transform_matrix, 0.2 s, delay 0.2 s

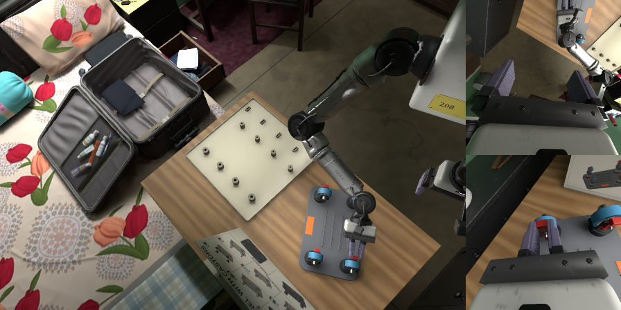R 485 -105 112, 88 23 -42, 26 -97 0, 17. L 368 -18 526, 0 0 -100, 0 -100 0, 94. Base. Camera 753 -222 1299, -31 -33 -89, -48 87 -15
right matrix: 0.405 0.259 0.877 0.485 0.110 -0.966 0.235 -0.105 0.908 0.001 -0.420 0.112; gripper: 0.017
left matrix: 1.000 0.000 0.000 0.368 0.000 -1.000 0.000 -0.018 0.000 0.000 -1.000 0.526; gripper: 0.094
base: 0.000 0.000 0.000

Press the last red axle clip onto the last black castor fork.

right matrix: 0.394 0.251 0.884 0.481 0.102 -0.968 0.229 -0.105 0.913 0.000 -0.407 0.107; gripper: 0.000
